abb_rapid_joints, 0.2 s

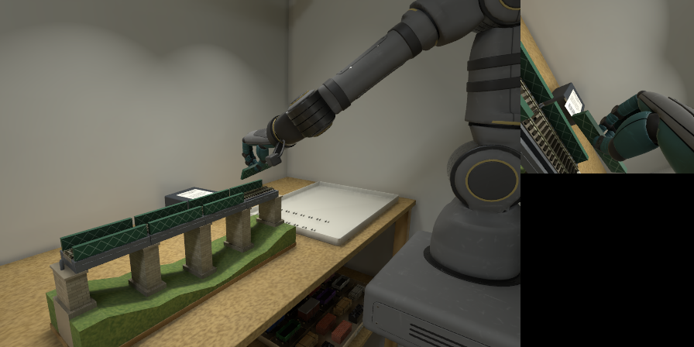R joints -14 -4 19 132 89 -43 -83, 468 106 1039, 40 -36 -84, 91 5 41, 0, tips 13 33 103, 18 46 105, 3 46 105. Torso joints 539. Base. Camera 6 622 1181, 64 -74 -23, -76 -65 -1
MoveAbsJ [-14.4,-3.8,18.7,131.8,88.7,-43.0,-82.6], vmax, fine, tool0;
g_MoveTo 0.4;
Set_thumb [12.8,32.9,103.5];
Set_index [18.2,45.7,104.6];
Set_middle [3.1,46.3,105.1];
Set_torso [539.2];
Set_base [0.0,0.0,0.0];

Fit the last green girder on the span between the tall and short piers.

MoveAbsJ [-17.0,-3.3,21.7,135.8,87.7,-47.7,-76.7], vmax, fine, tool0;
g_MoveTo 0.0;
Set_thumb [14.0,43.6,99.7];
Set_index [16.9,38.5,101.7];
Set_middle [3.4,41.9,103.2];
Set_base [-0.2,0.1,0.0];
